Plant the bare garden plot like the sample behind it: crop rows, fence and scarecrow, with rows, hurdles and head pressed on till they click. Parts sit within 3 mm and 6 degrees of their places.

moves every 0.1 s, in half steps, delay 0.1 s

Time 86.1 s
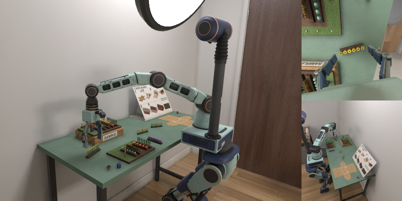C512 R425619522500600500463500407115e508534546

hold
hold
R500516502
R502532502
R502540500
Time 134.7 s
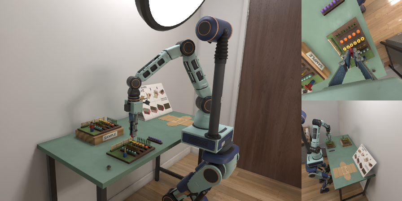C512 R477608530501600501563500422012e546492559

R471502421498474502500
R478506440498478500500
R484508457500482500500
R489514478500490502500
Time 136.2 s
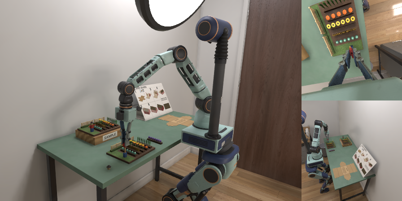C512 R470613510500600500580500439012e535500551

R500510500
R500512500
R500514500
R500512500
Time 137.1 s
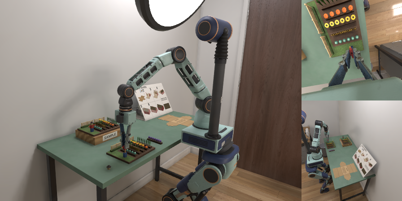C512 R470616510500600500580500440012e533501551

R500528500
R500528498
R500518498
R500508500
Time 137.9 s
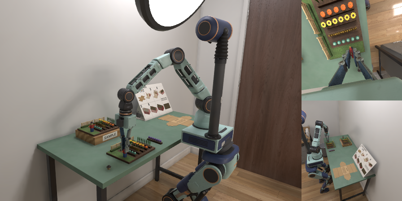C512 R470621510500600500580500440012e531503551

hold
hold
hold
hold
R498478500
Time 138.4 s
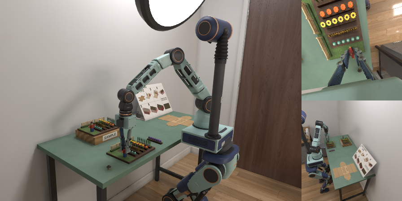C512 R470622510500600500580500440022e531503550

R497458495
R490454484500498500500
R478464471500494500495
R461476446500490500500
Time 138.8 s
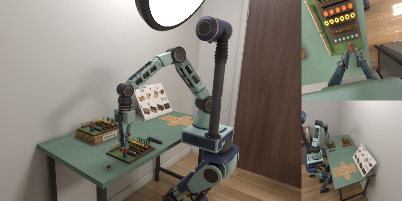C512 R468614507500600499581500441022e533501551

R450484428500490500500
R449498422500490500500
R454508427500490500500
R462514440
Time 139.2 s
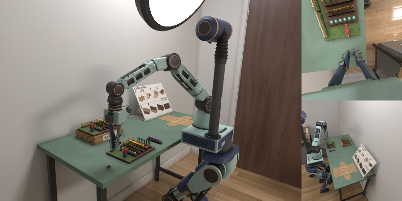C512 R458611492501600500585499447017e526510543

R474518458500496502500
R487522478
R493524493
R496518499
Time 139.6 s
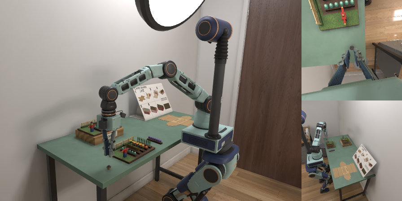C512 R453616484500600500586500450017e520521536

R500510500
hold
hold
hold
R502516500
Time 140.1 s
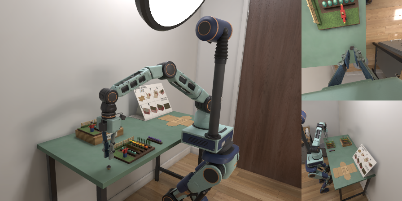C512 R453618484500600500586500450017e520521536

R502532498
R502540498
R500536498
R500528500
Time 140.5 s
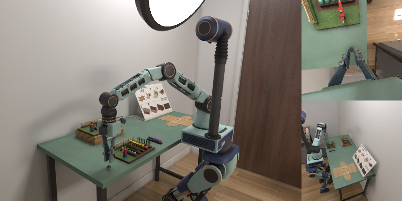C512 R453623484500600500586500450017e519523535

R500522500
R500514500
R500508500
hold
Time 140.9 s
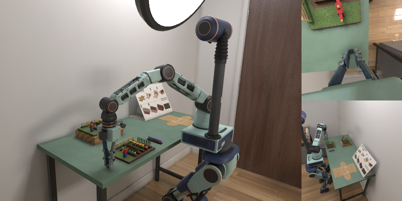C512 R453628484500600500586500450017e517525535

hold
R500498498500500500483
hold
R500500500
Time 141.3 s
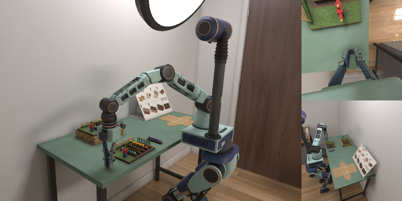C512 R453629484500600500586500450015e517525535

hold
hold
hold
hold
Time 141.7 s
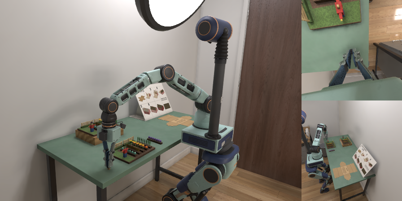C512 R453629484500600500586500450008e517525535

hold
R503484505
R510466514500502500500
R522450531500506500500
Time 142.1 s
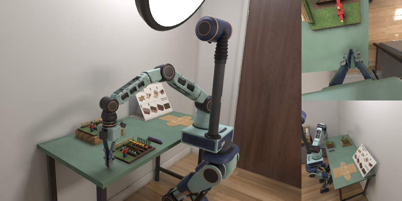C512 R454626485500600500586500450008e518524535

R533446551500508498500
R543444567500510498500
R546448573500512498500
R544454571500510498500
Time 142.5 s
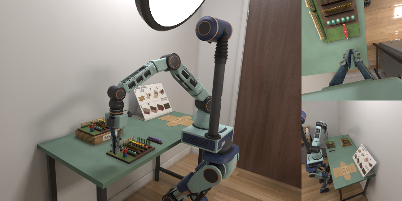C512 R461615496499600499583500444008e525511543

R538462560502506498500
R530478545503504496500
R520492531
R510508518
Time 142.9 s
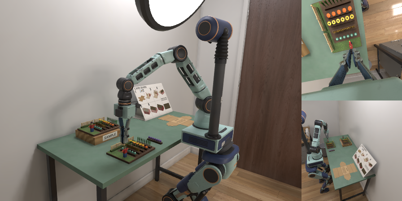C512 R469608509500600500580500440008e535500552

R503518507
R500518500
R500510500500502500500
R500504500
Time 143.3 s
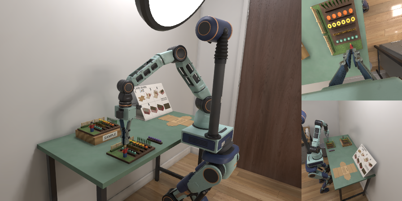C512 R470611510501600500580499440008e535500552

hold
hold
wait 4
R500502500
R500504500500500502500
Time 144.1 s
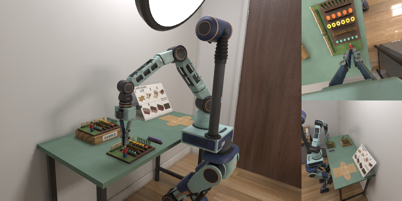C512 R470611510501600500580499439008e535500552

R500510500
R500512500
R500516500
R498518500
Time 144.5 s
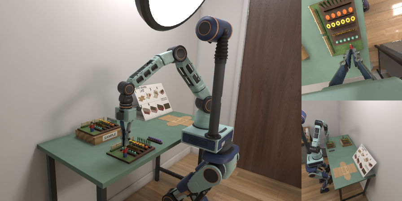C512 R470613510500600500580500439008e535500552

R498520500
R498520500
R498518500
R498516500
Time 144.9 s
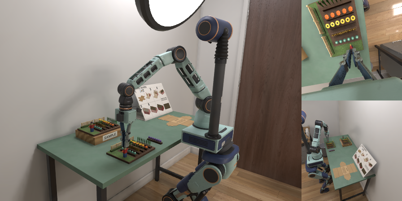C512 R470615510500600500580500439008e534501552

R498518500
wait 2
R498510500
R498502500
R498498500
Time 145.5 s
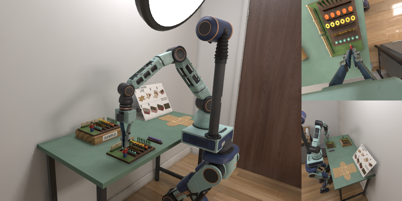C512 R470615510500600500580500439008e534501552

R498496500
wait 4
R500500498
R500502498500500500516
hold
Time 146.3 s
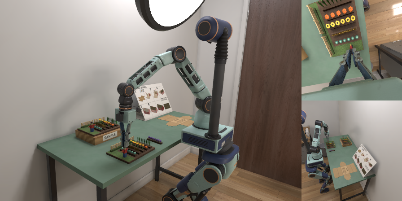C512 R470614510500600500580500439008e534501552

R502502500
hold
hold
hold
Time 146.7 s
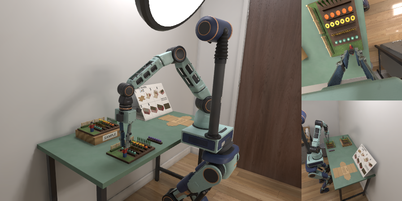C512 R470615510500600500580500439024e534501552

R504484503
R510464503500500500536
R525448512
R540438520
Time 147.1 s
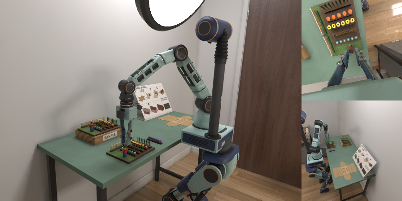C512 R471609511500600500579500439026e536499553

R553430526
R561428527
R555438526
R545450523
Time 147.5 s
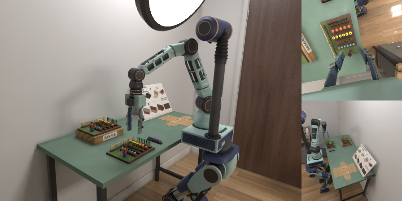C512 R483594516499600499580501439060e551490558

R530466516
R519478509
R508490503
hold
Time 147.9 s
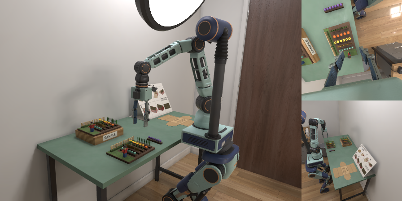C512 R489587519499600499580500439060e560486561

hold
R500500500
hold
hold
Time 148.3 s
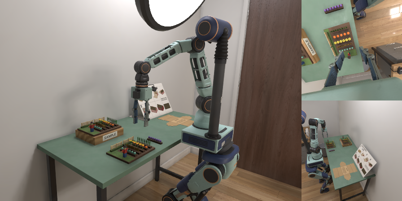C512 R489587520500600500580500439060e560486561

hold
hold
hold
hold
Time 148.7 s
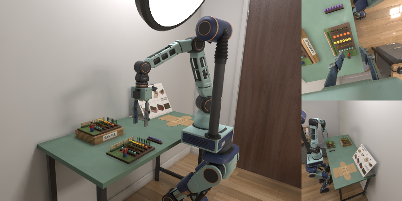C512 R489587519500600500580500439060e560486561

done
